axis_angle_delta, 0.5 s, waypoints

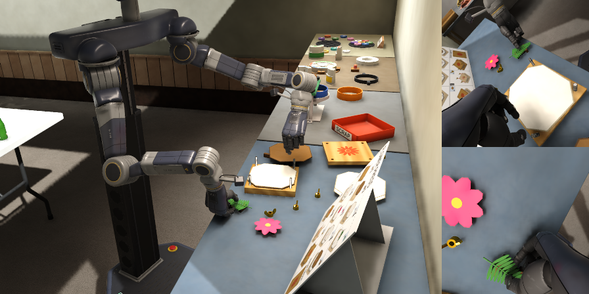R 500 -110 873, 0 85 -53, 0 -53 -85, 6, tips 15 32 124, 16 61 125, 7 43 75, -10 40 66, -22 39 60. L 566 170 970, -2 21 -98, -9 97 21, 10, tips 15 -30 124, 15 -65 125, 7 -43 74, -10 -41 66, -21 -39 60. Base. Camera 1158 -1104 1658, -52 74 -44, 83 56 -5

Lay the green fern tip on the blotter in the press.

right position: 0.1 -0.4 0.8; rotation: 1.00 -0.02 -0.07 8.0; gripper: 0.0; thumb: 0.0 0.6 0.0; index: 0.0 -0.5 0.0; middle: 0.0 0.0 0.0; ring: 0.0 0.0 0.0; little: 0.0 0.0 0.0
left position: 0.0 0.0 0.0; gripper: 1.0; thumb: 0.0 0.0 0.0; index: 0.0 -0.1 0.0; middle: 0.0 0.0 0.0; ring: 0.0 0.0 0.0; little: 0.0 0.0 -0.1
base: 0.0 0.0 0.0
